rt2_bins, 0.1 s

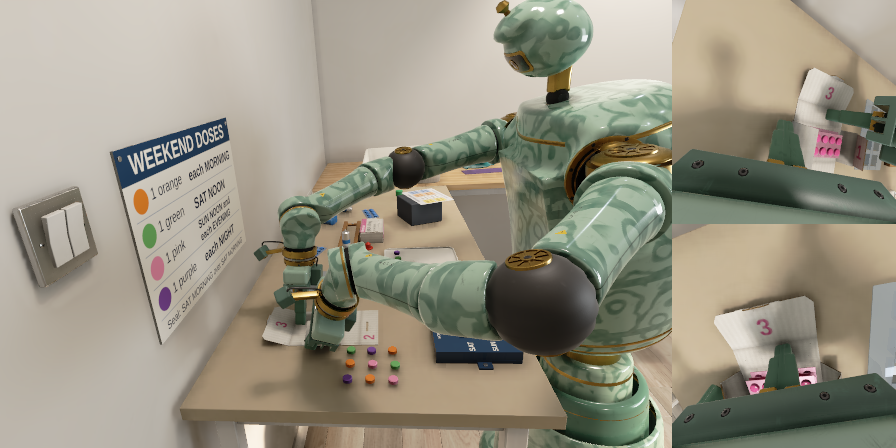R 616 94 814, 7 13 -99, 2 -99 -13, 0. L 575 201 832, 42 -34 -84, 0 -93 38, 0. Base. Camera 434 831 1283, 12 -93 -34, -99 -10 -8

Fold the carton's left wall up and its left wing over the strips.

0 128 128 128 128 128 128 255 128 124 128 116 128 128 255 128 128 128
